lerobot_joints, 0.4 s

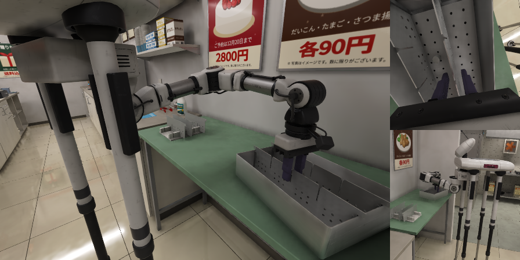R joints 22 101 93 100 -100 -85 7, 395 -492 80, 0 0 -100, -78 63 0, 30. Torso joints 632. Base. Camera -109 -502 376, 79 52 -33, 54 -84 -4
{"j1.pos": 22.2, "j2.pos": 100.8, "j3.pos": 93.1, "j4.pos": 100.1, "j5.pos": -100.2, "j6.pos": -84.9, "j7.pos": 7.2, "grip.pos": 27, "t1.pos": 632.0, "forward.pos": 0.0, "left.pos": 0.0, "turn_left.pos": 0.0}

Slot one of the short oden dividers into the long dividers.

{"j1.pos": 17.3, "j2.pos": 105.1, "j3.pos": 88.0, "j4.pos": 102.9, "j5.pos": -105.3, "j6.pos": -88.1, "j7.pos": 8.2, "grip.pos": 27, "t1.pos": 631.3, "forward.pos": -0.1, "left.pos": 0.1, "turn_left.pos": 0.0}
